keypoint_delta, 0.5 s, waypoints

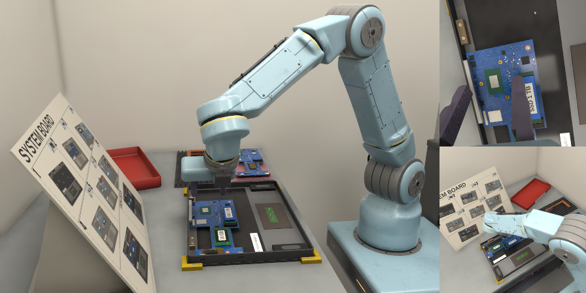R -4 335 778, -4 87 48, 100 0 8, 49. Camera 1257, 0 29 96, 100 2 0

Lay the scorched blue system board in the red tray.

R523512408500500499500501499
